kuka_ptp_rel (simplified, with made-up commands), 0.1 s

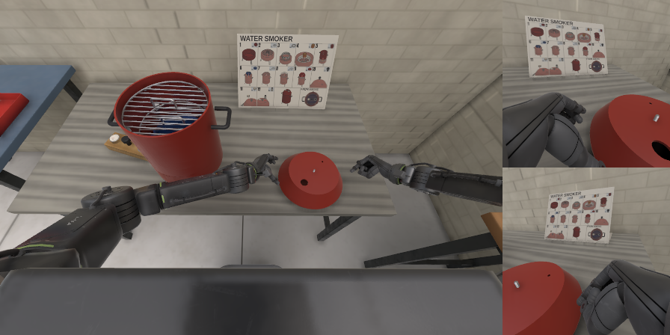R joints 68 66 -124 74 32 31 99, 476 -362 80, 1 70 -72, 100 -2 0, 0, tips 17 37 67, 15 40 104, 5 37 63, -9 34 56, -19 33 50. L joints 39 22 -81 90 2 -34 110, 480 -89 80, 0 -70 -72, -100 -1 0, 80, tips 13 11 103, 16 -87 105, 3 -76 105, -11 -82 103, -24 -86 87. Torso joints 743. Base. Head 0 59. Camera 121 -2 697, 51 0 -86, 0 -100 0

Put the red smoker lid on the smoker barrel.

L: GRIP(62.0)
L: SET_middle({middle_x 0.6, middle_y 4.5, middle_z -11.3})
L: SET_ring({ring_x 1.4, ring_y 10.9, ring_z -18.2})
L: SET_little({little_x 2.3, little_y 18.8, little_z -15.8})
